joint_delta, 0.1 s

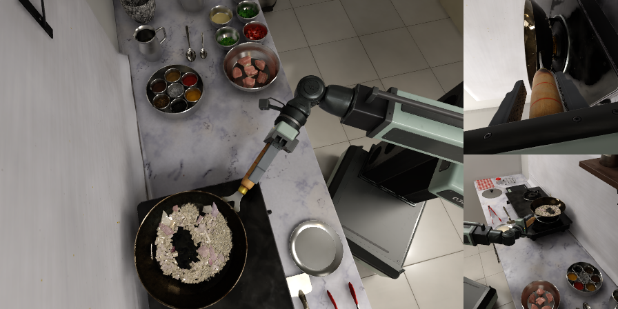R joints 78 52 77 -75 -9, 414 -575 1026, 98 -6 -21, -22 -20 -96, 48. Torso joints 580. Camera 583 -528 1665, -28 -18 -94, -52 85 -1

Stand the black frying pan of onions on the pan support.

R501499510499499524 T499
